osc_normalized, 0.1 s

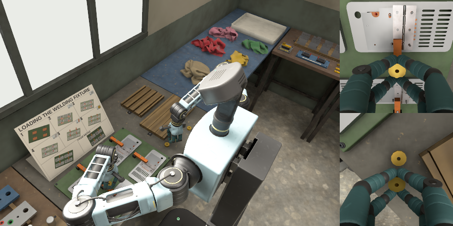R 319 -203 26, 0 0 -100, 83 -56 0, 0, tips 19 -6 131, 19 8 132, -19 8 131, -19 -7 131. L 387 219 62, 0 0 -100, 1 100 0, 0, tips 19 8 131, 19 -6 132, -19 -6 132, -19 7 131. Base. Camera -96 626 1139, 35 -62 -70, -81 -57 10

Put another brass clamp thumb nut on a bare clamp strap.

[0.045, 0.128, 0.065, 0.003, -0.002, 0.264, 1.00, 0.000, 0.000, 0.000, 0.000, 0.000, 0.000, 0.000, 0.000, 0.000, 0.000, 0.000, 0.000, 0.002, 0.000, -0.016, 0.000, 0.000, 0.104, 1.00, 0.000, 0.000, 0.000, 0.000, 0.000, 0.000, 0.000, 0.000, 0.000, 0.000, 0.000, 0.000, 0.000, 0.000, 0.000]
